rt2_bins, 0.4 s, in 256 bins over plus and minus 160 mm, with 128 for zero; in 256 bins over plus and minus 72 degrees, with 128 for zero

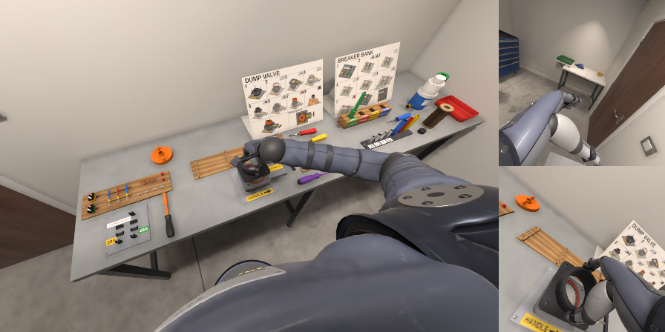R 480 -189 1017, -1 0 -100, 100 -1 -1, 82, tips 15 0 124, 24 97 125, 7 98 125, -10 43 56, -22 42 50. L 398 404 1463, 74 40 -54, 48 -88 0, 96, tips 15 12 123, 21 -106 124, 4 -106 125, -13 -107 122, -28 -104 102. Base. Head -22 57. Camera 115 -27 1615, 50 -21 -84, -38 -92 0

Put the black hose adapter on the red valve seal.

0 126 123 116 128 129 125 77 128 127 129 128 127 129 128 128 128 128 128 128 128 128 128 128 128 128 128 128 128 0 128 128 128 128 128 128 128 128 128 128 128 128 128 128 128 128 128 128 128 128
